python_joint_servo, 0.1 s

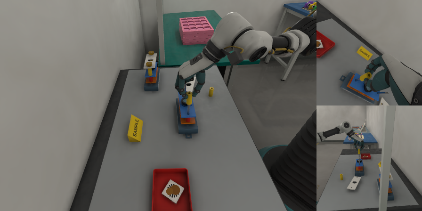R joints 29 18 76 -3 -74 32, 570 -430 179, 0 0 -100, 80 -60 0, 13, tips 14 33 124, 23 60 125, 6 62 126, -11 43 56, -22 41 51. Torso joints 425. Base. Camera 899 -117 538, -40 -63 -67, -81 59 -7
arm.servo_j([0.508, 0.320, 1.320, -0.057, -1.284, 0.567])
arm.gripper.move(0.013)
arm.move_thumb(0.014, 0.033, 0.124)
arm.move_index(0.023, 0.060, 0.125)
arm.move_middle(0.006, 0.062, 0.126)
arm.move_ring(-0.011, 0.043, 0.056)
arm.move_little(-0.022, 0.041, 0.051)
torso.move(0.425)
base.move(0.000, 0.000, 0.000)

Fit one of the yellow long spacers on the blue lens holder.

arm.servo_j([0.488, 0.303, 1.250, -0.076, -1.196, 0.584])
arm.gripper.move(0.000)
arm.move_thumb(0.015, 0.041, 0.122)
arm.move_index(0.023, 0.056, 0.124)
arm.move_middle(0.006, 0.059, 0.124)
arm.move_little(-0.021, 0.041, 0.051)
